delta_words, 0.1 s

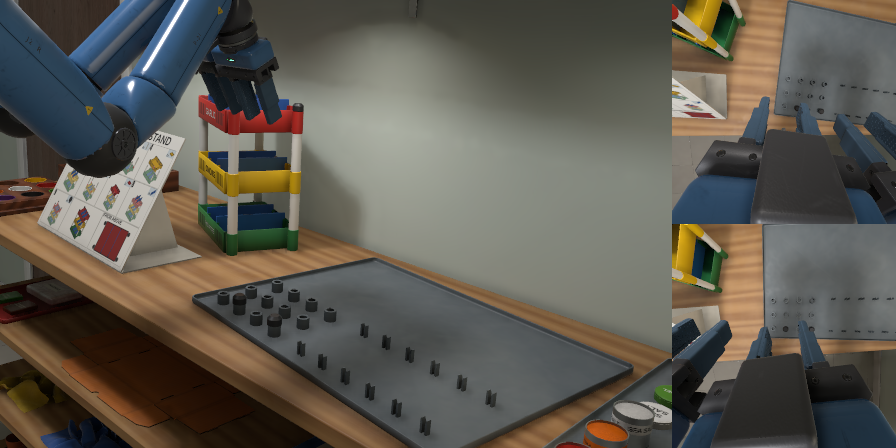R -113 162 1236, 28 90 34, 76 1 -65, 40. L -179 162 1325, 35 90 26, 60 -1 -80, 40. Base. Camera 527, 2 27 96, 100 -6 0

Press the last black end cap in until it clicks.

R down 1 away 1 tipaway 0 L down 1 away 1 tipaway 0 B476467499
